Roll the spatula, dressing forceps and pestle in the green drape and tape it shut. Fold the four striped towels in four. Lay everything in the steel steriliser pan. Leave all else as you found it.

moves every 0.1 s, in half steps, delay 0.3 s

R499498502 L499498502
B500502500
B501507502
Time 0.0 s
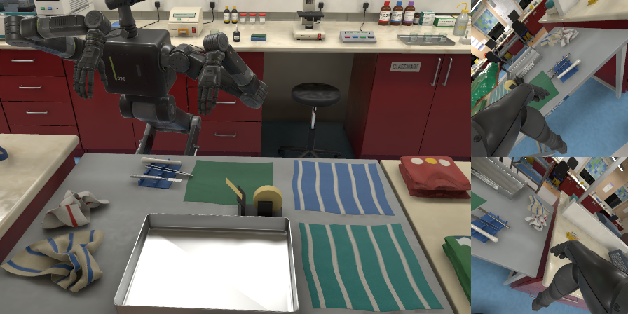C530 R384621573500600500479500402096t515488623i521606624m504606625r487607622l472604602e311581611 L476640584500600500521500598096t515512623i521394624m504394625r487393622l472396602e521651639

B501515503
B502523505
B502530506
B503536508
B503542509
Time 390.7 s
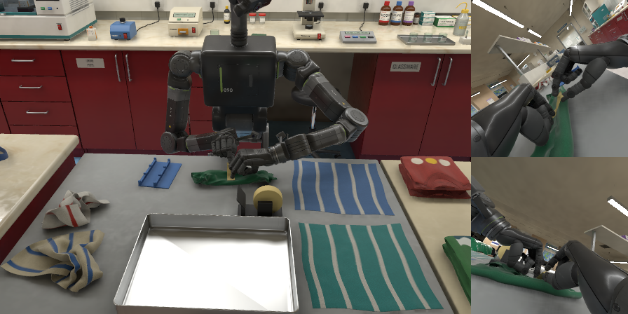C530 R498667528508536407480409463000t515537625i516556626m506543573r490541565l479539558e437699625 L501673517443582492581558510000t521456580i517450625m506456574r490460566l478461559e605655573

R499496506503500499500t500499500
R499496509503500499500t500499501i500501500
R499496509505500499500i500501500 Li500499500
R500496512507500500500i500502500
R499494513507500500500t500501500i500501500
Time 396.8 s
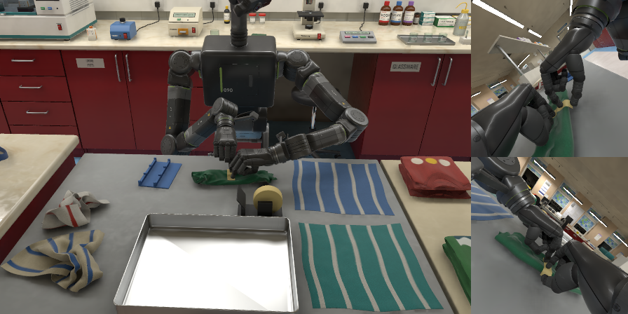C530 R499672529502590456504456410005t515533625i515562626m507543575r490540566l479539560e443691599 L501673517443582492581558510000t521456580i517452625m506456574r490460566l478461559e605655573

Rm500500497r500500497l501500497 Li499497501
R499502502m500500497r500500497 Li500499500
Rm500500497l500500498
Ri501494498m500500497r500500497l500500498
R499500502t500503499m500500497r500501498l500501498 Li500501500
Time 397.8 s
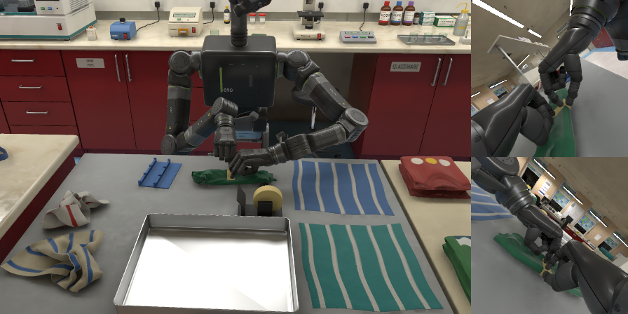C530 R499672528502590456504456410000t515539623i516558625m507544566r491540559l479540553e443691598 L501673517443582492581558510000t521456580i517451625m506456574r490460566l478461559e605655573

R499502502i500495498r500501499 Li500503499
hold
hold
Ri501495499 Li500503499
Li501504499
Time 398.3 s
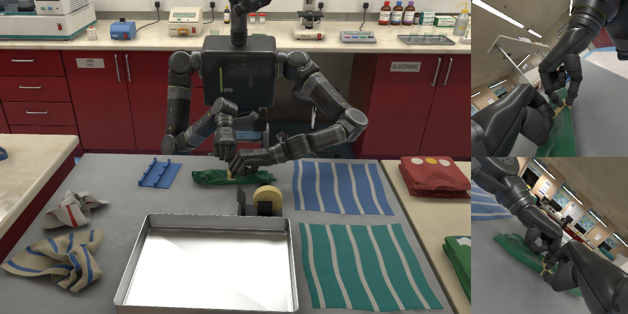C530 R499672528502590456504456410000t515540623i516558625m507545564r490542558l479541552e443691598 L501673517443582492581558510000t521456580i517451624m506456574r490460566l478461559e605655573

hold
hold
Li500503499
hold
Li500502499
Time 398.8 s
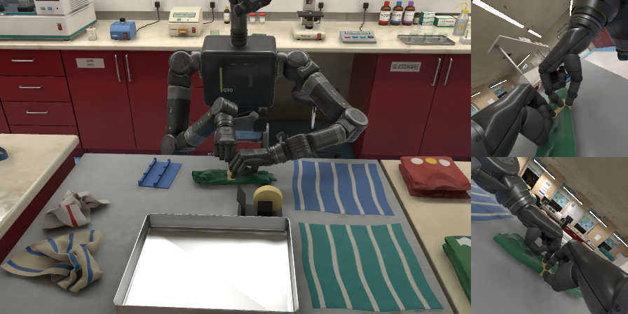C530 R499672528502590456504456410000t515540623i516558625m507545564r490542557l479541552e443691598 L501673517443582492581558510000t521456580i518453624m506456574r490460566l478461559e605655573

hold
Rt501503499i501493498
R499498502503500499500t501504499m500500499r500501499l500500499 L499498502
R499496502506500501500 L499496502
R501492503511500502500t500501500i500495499m500500502r500500501l500500501 L500492500
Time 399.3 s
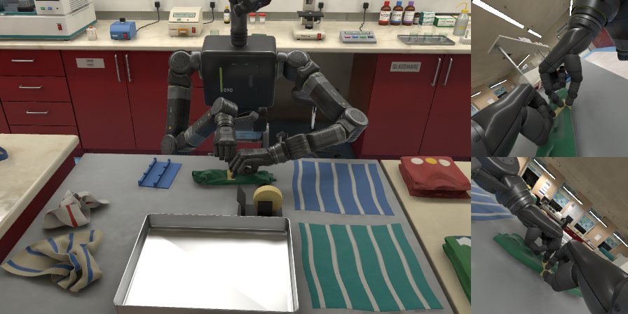C530 R499672528502590456504456410000t515540623i516558625m507545564r490542557l479541552e443691598 L501673517443582492581558510000t521456580i518454624m506456574r490460566l478461559e605655573

R501488503513500501500t500496501i499500500m500497504r500500504l500499503 L500488500
R501484503519500499500t499493502i499504501m499499506r500499505l501498507 L499484502
R500484500521500500500t499493502i499505501 L499482502i500499501
R502486497522500501500t500495501m500500503r500500502 L499484502501500498500
R501490494522500501500i500502500m500500502r500500502l500500502 L498488499i500498501
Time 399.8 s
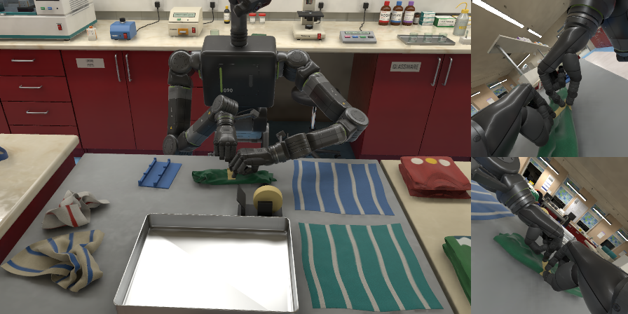C530 R499671528501592462504462408000t515540623i516555625m507544566r490542558l478541553e446690596 L501672517443582493581557511000t521457580i518456623m506456574r490460566l478461559e605654573

R500492493522500501500m500500502e513472461 L498494496i499497501
R499492495523500500500t500499500m500500502r500500502e497466457 L497496494
R498492492522500501500i500501500m500500502r500499502e489462455 L497496494
R498494492522500501500t500498500i500502500m500500502e488462456 L499498495
R501494494522500501500m500501502e471452451 L499502497
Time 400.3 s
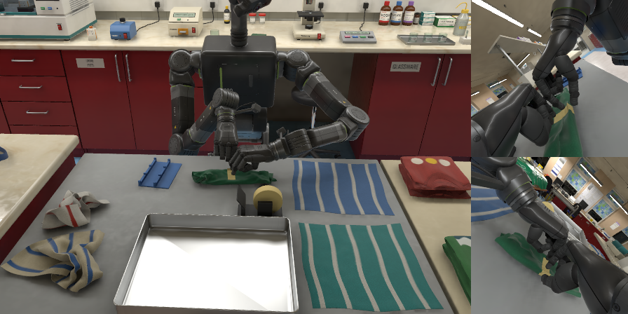C530 R500669528501598480504480402004t515533625i516561626m506543571r490542563l479539559e452685588 L502670517444582493582557511000t521456580i518453624m506456574r490460566l478461559e605653572

R500496496521500500500i499503500r500499501e430422434 L497506501i500501500
R498500496521500500500e431426444 L497508505
R495506497519500499500i499504500e457450466 L496512507i500499500
R499508497514500499500 L496508507
R501506498510500499500e492486491 L497506505498500499500i500498501
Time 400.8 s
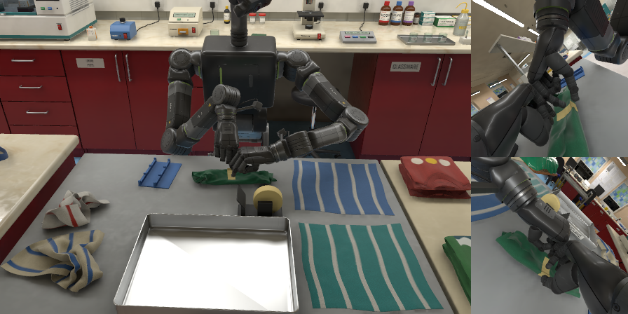C530 R500668527499600498505498400006t515531625i516560625m506544574r490541566l479539560e445673575 L502670515443582493581557511000t521456580i517453624m506456574r490460566l478461559e604653571

R502504501i499503501
hold
Li499497501
Li499496501
Li499495501
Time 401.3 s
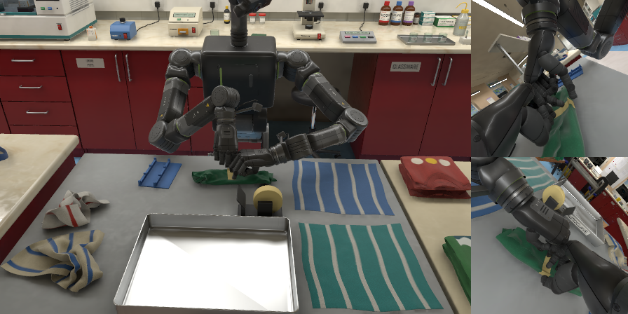C530 R499670527500600509504509400008t515531625i515564626m506544575r490540566l479539560e439665571 L502672515444582493581557511000t521456580i518455624m506456574r490460566l478461559e604654572

L495498504
R502502501i500501500 L495500504
L495502504
R501502503i500500499 L495504504i499495502
R501502503 L495504504
L494504503i499494502
R502502501
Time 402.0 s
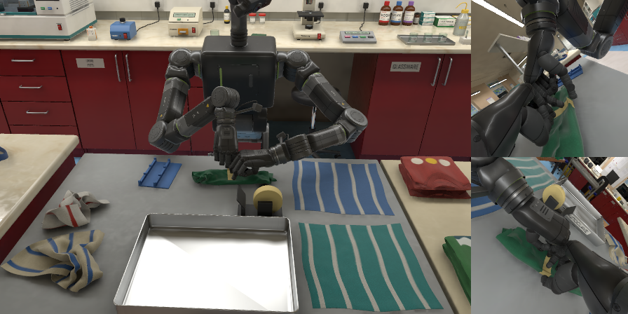C530 R499670527500600509504509400008t515531625i515563626m506544575r490540566l479539560e439666571 L502673515443582493581557511000t521456580i518454624m506456574r490460566l478461559e604654572

R502504501 L493502505
R503502502
Ri500501501 L494500506
R505502503 L494502506
Ri500500501 L493502505i499498501
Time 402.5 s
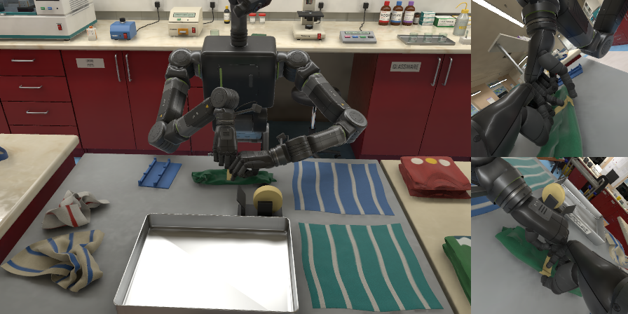C530 R499671526500600509503509400008t515531625i515563625m506544575r490540566l479539560e438666571 L502674515443582492581557511000t521456580i517451625m506456574r490460566l478461559e604655572

R503502502
R503502502i500499500
R505502503 L493500505i499498501
hold
R504502505 L494500503i499497501
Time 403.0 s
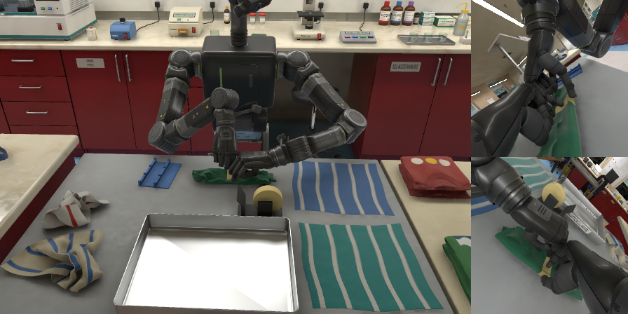C530 R499671526500600509503509400008t515531625i515564626m506544575r490540566l479539560e438666571 L502674515443582493581557511000t521456580i517453624m506456574r490460566l478461559e604655572

hold
Ri500499499 Li499495501
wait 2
Li499494502
Rt500499500i500501500 L495498504i499494502
R501490505 L498490503
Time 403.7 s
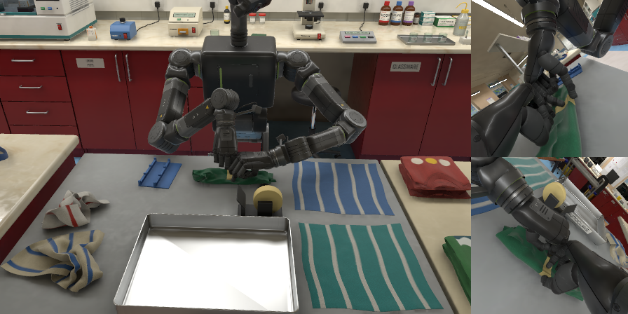C530 R499672527500600509503509400007t515531625i515562625m506544575r490540566l479539560e438666571 L501674515443582492581557511000t521456580i517454624m506456574r490460566l478461559e603655572

R499482509t500497500i500504500e492482491 L502478501
R494472510e481468485 L507466500499498497500
R489466512497498501500i500504501e472460481 L513460498501494494500
R482460511495496501500t500496500i499505501e466458483 L519456499504486489500i500501500
R479456509493494500500t500497500i499503500e461456484 L522454501506480485500i501504499
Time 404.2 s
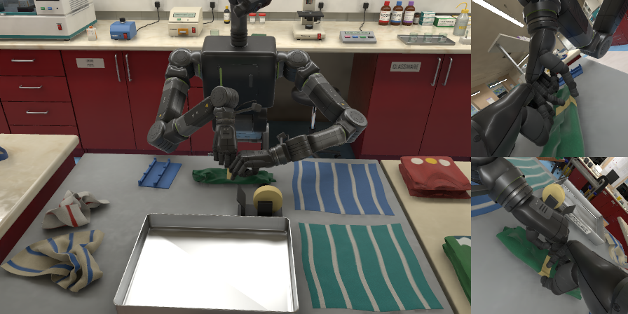C530 R499670527500600509504509400010t515529625i515564625m506544575r490540566l479539560e438665571 L502672514443582493581557511000t521456580i517449625m506456574r490460566l478461559e604655572

R477454508491494499500t500494500i500505500e457454487 L524450502506476482500
R475458507491494499500t500499500i500500499e455456490 L526454503506476482500
R475460507489494498500t500494500i500505500e455454495 L525456501507476481500
R475464507489494498500t500498500i500501500e454456499 L525462501507476481500
R474466506489494498500t500493500i500507500e452456503 L525466501507476481500
